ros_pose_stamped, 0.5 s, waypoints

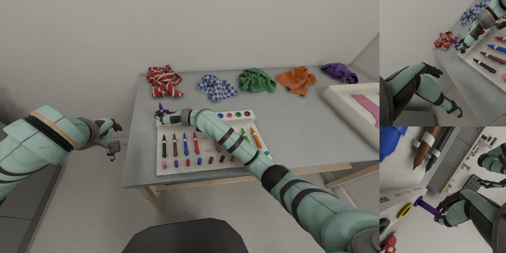R 580 42 100, 87 40 -28, -42 91 1, 9, tips 12 29 105, 20 50 106, 5 52 105. L 399 170 177, 0 0 -100, -100 0 0, 81, tips 13 10 103, 18 -89 104, 3 -90 105. Base. Camera 152 -10 540, 61 -9 -79, -13 -99 2
right_pose: {position: {x: 0.5804, y: 0.0422, z: 0.0996}, orientation: {x: -0.169, y: 0.782, z: 0.132, w: 0.585}}
right_gripper: {position: 0.0092}
right_thumb: {thumb_x: 0.0123, thumb_y: 0.0292, thumb_z: 0.1045}
right_index: {index_x: 0.0200, index_y: 0.0504, index_z: 0.1056}
right_middle: {middle_x: 0.0047, middle_y: 0.0516, middle_z: 0.1051}
left_pose: {position: {x: 0.3995, y: 0.1703, z: 0.1770}, orientation: {x: 0.708, y: -0.706, z: -0.001, w: 0.002}}
left_gripper: {position: 0.0806}
left_thumb: {thumb_x: 0.0127, thumb_y: 0.0103, thumb_z: 0.1033}
left_index: {index_x: 0.0178, index_y: -0.0891, index_z: 0.1043}
left_middle: {middle_x: 0.0034, middle_y: -0.0896, middle_z: 0.1052}
base: {forward: 0.0000, left: 0.0000, turn_left: 0.000}

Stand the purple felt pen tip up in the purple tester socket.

right_pose: {position: {x: 0.5804, y: 0.0423, z: 0.0884}, orientation: {x: -0.169, y: 0.782, z: 0.131, w: 0.585}}
right_gripper: {position: 0.0000}
right_thumb: {thumb_x: 0.0133, thumb_y: 0.0372, thumb_z: 0.1025}
right_index: {index_x: 0.0191, index_y: 0.0452, index_z: 0.1037}
right_middle: {middle_x: 0.0047, middle_y: 0.0476, middle_z: 0.1031}
left_pose: {position: {x: 0.3995, y: 0.1701, z: 0.1770}, orientation: {x: 0.708, y: -0.706, z: -0.002, w: 0.001}}
base: {forward: 0.0002, left: 0.0000, turn_left: 0.000}
